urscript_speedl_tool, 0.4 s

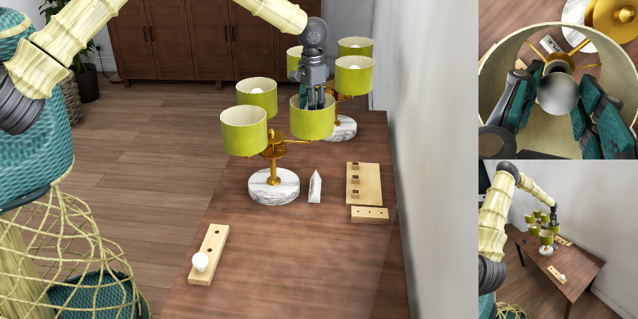R 177 615 1241, 0 100 0, -35 0 94, 42. Base. Camera 937, -4 53 84, 100 7 0

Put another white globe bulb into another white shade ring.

speedl(in_tool([0.000, 0.001, 0.001, 0.02, 0.01, 0.01]), a=5)
rq_move(126)
set_base([0.000, 0.000, 0.000])
